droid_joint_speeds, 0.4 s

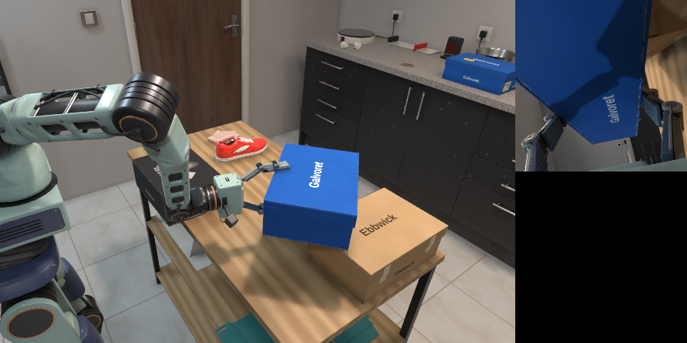R joints 53 71 27 122 -26 -88 62, 606 -211 198, 97 -25 0, 0 -1 -100, 107. Torso joints 453. Base. Camera 81 -853 762, 48 70 -53, 83 -56 2

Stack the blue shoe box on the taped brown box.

[-0.32, 0.25, 0.39, -0.64, 0.88, -0.01, -0.33, 0.28, -0.001, 0.000, 0.000, 0.000]
